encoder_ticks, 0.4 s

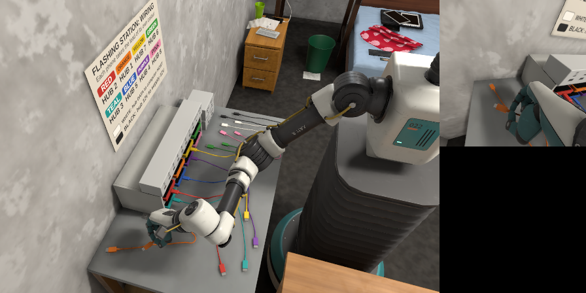R joints 16 43 85 -2 -96 123, 424 -637 878, 37 -24 -90, -55 -84 0, 0, tips 17 35 107, 19 49 108, 7 45 62, -10 44 55, -22 42 50. Torso joints 321. Base. Camera 756 -344 1768, -62 -18 -76, -27 96 0
2227,2540,3013,2023,959,3443,0,17,35,107,19,49,108,7,45,62,-10,44,55,-22,42,50,321,0,0,2048

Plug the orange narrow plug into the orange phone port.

2155,2560,3229,2070,903,3382,0,20,56,93,24,30,91,7,45,63,-10,43,56,-22,42,50,321,0,0,2048
